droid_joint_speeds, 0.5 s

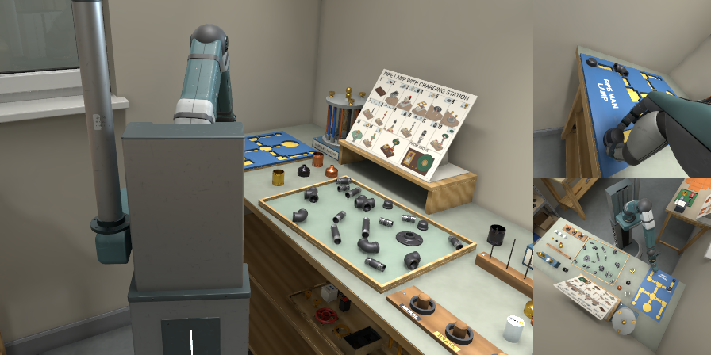R joints 11 40 108 -5 14, 638 -88 35, 4 14 -99, 93 -37 -1, 14, tips 15 25 124, 15 65 125, 7 44 64. Torso joints 664. Base. Camera -1052 -62 743, 91 -10 -41, -10 -99 3

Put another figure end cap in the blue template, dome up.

[-0.01, 0.01, -0.02, 0.01, -0.22, 1.00, 0.000, 0.000, 0.000, 0.000, 0.000, 0.000, 0.000, 0.000, 0.000, 0.000, 0.000, 0.000, 0.000]
